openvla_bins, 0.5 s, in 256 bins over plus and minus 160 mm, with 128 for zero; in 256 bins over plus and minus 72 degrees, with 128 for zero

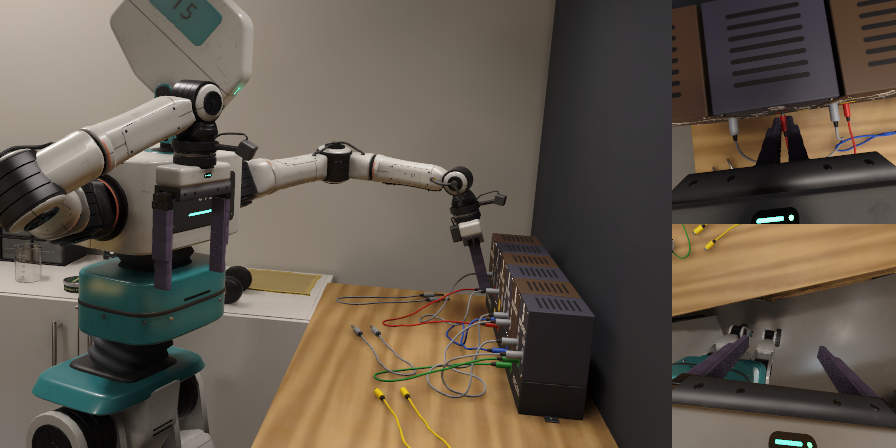R -221 74 1240, -6 98 18, -44 13 -89, 128. L 350 147 1912, 26 95 14, -11 17 -98, 11. Base. Camera 552, 6 -98 -18

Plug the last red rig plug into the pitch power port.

128 128 128 128 128 128 255 143 129 126 128 128 128 1 128 128 128
